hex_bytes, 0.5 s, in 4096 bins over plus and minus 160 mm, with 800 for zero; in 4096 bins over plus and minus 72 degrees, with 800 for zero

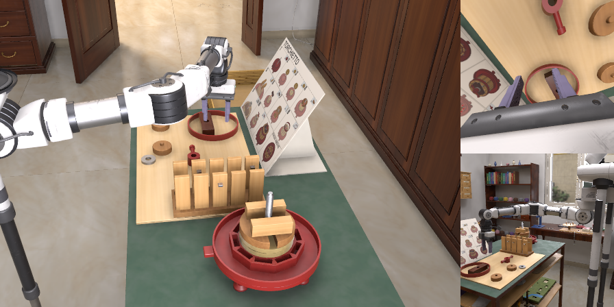R -30 749 1308, 0 100 0, -100 0 10, 56. Base. Camera 858, 1 56 83, 100 -2 0

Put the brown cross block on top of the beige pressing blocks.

3B09AE9C880A7FF6947D7800800800
